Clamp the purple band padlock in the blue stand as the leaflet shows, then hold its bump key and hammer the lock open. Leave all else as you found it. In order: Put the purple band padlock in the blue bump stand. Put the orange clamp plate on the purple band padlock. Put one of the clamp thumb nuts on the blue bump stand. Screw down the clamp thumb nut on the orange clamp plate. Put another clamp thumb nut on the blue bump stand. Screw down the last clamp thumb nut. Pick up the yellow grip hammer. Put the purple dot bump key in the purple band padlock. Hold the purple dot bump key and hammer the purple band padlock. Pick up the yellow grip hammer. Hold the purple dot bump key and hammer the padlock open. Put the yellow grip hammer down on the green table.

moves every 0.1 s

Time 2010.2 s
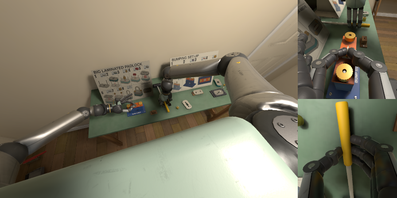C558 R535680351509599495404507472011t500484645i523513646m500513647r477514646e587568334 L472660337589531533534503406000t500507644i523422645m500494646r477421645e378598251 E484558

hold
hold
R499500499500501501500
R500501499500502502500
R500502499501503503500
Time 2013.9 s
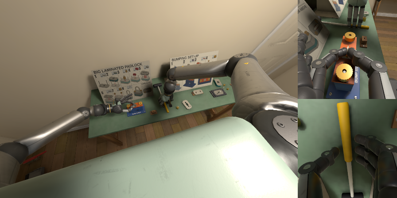C558 R535680351501600501403501475028t500476645i523522647m500522646r477523646e594568331 L472661337589531533534503406000t500507644i523422645m500494646r477421645e378598251 E484558

R501506499t500504499i500498499m500498500r500498500
R500508498502499501500t500501500i500499500m500499500r500501500
Ri500501500m500501500r500499500
R500501498i500501500m500501500
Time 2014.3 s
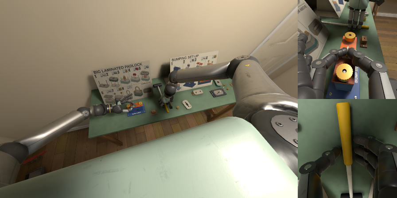C558 R535682351499600505404500474025t500478645i523520646m500521647r477523646e596569330 L472661337589531533533503406000t500507644i523422645m500494646r477421645e378598252 E484558

Rt500499500
Ri500502501
Rt500501500i500500501m500498500
Rt500504500i500497501m500495500r500496500
hold
R501501499t500504500i500496500m500495500r500496500
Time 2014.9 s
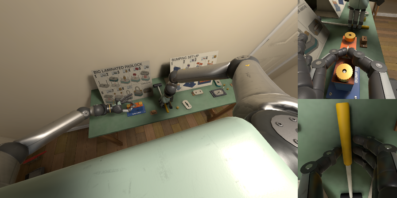C558 R535682351498600505404500474019t500480645i523519646m500518647r477519646e596569330 L472661337589531533534503406000t500507644i523422645m500494646r477421645e378598252 E484558

Rt500504500i500496500m500495500r500496500
Rt500504500i500495500m500495500r500496500
Rt500499500m500498500r500496500
Rt500499500i500496500m500500499r500496500
Ri500496500r500501500
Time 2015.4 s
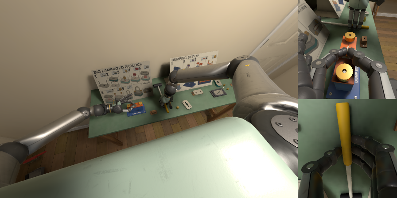C558 R535682351498600505404500474016t500481645i523515646m500515646r477515647e596569330 L472661337589531533534503406000t500507644i523422645m500494646r477421645e379598252 E484558

Ri500496500r500501500
Ri500496500
Ri500501500
R502501499t500509497i500496499m500496499r500495499
Rt500517493i500492497m500492497r500491497
Rt500522490i500488496m500488496r500488496
Ri500488496
Ri500487496
Ri500488496r500488496
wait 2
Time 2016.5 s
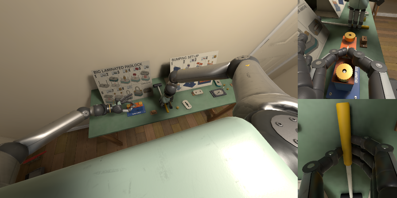C558 R535682351499600505404500474012t500484644i523514646m500514646r477514646e596569330 L472661337589531533534503406000t500507644i523422645m500494646r477421645e378598252 E484558

R502498500499501503500
R502496501498501507500
R503495501498501511500
R504496500498500513500
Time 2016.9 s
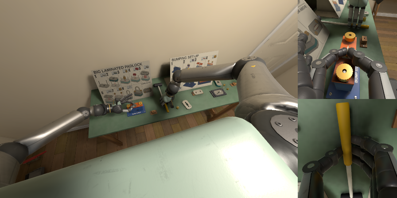C558 R536681351489599502404490475012t500484644i523514646m500514646r477514647e601568326 L472661337589531533533503406000t500507644i523422645m500494646r477421645e378598251 E484558

R505497500497500516500
R505497500497500518500
R506496501497499519500
R507496501496499519500
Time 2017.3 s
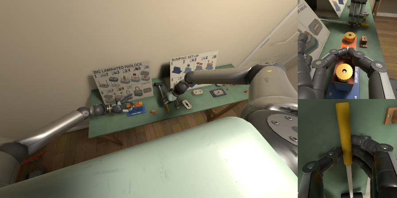C558 R537680352465594497410465475012t500484644i523514646m500514646r477514647e612568318 L472661337589531533534503406000t500507644i523422645m500494646r477421645e378598252 E484558

R507495501496499520500
R506495501496499520500
R507495500495500519500
R507494501494500519500e501505498
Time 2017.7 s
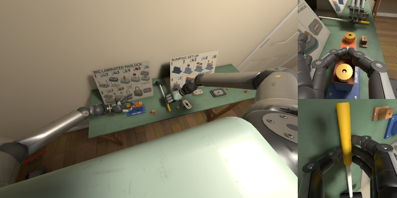C558 R540679352440579491424439478012t500484644i523514646m500514646r477514647e618570312 L472661337589531533534503406000t500507644i523422645m500494646r477421645e378598252 E484558

R506494501493499519500
R506493501492500519500
R506492500492500518500
R507491500492500518500
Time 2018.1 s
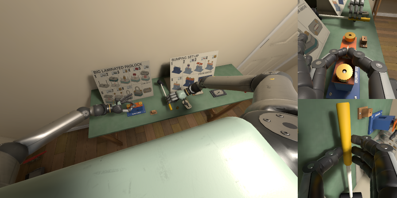C558 R542675353420558482444418486012t500484644i523514646m500514646r477514647e617573312 L472660337589531533533503406000t500507644i523422645m500494646r477421645e378598252 E484558

R506491500491501517500
R505490501490501517500
R505488501489501517500
R505488501489502517500
